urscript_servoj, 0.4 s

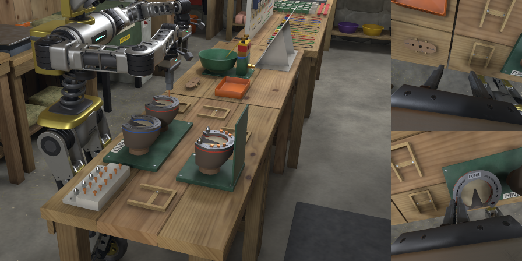R joints 89 0 -86 94 -90 94 97, 345 87 1031, 0 0 -100, -4 -100 0, 5. L joints 133 95 -120 125 -85 103 28, 300 390 1063, 0 0 -100, -7 -100 0, 60. Torso joints 467. Base. Camera 864 -1457 1653, -23 87 -44, 96 27 2
servoj([1.5613, -0.0065, -1.4981, 1.6406, -1.5742, 1.6464, 1.6881]) # right
rq_move(244) # right
servoj([2.3300, 1.6571, -2.1005, 2.1850, -1.4900, 1.7926, 0.4827]) # left
rq_move(117) # left
set_torso([0.467])
set_base([0.000, 0.000, 0.0000])

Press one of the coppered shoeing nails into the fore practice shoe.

servoj([1.5185, -0.0046, -1.5434, 1.6430, -1.6202, 1.6038, 1.6875]) # right
rq_move(255) # right
